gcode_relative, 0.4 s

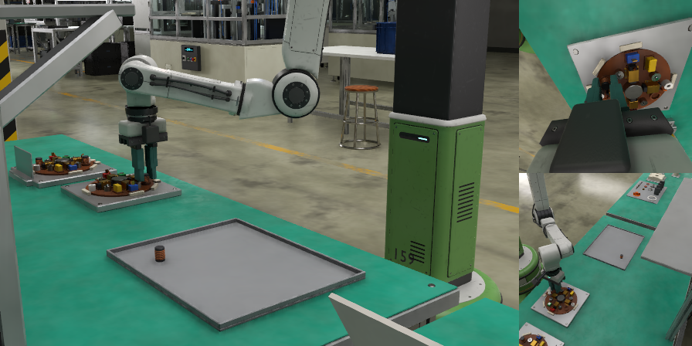R 582 -275 44, 0 0 -100, 100 -2 0, 19. Base. Camera 1264 1003 411, -60 -76 -25, -78 62 -1

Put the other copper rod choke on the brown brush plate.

G91 G1 X0.5 Y2.2 Z16.6
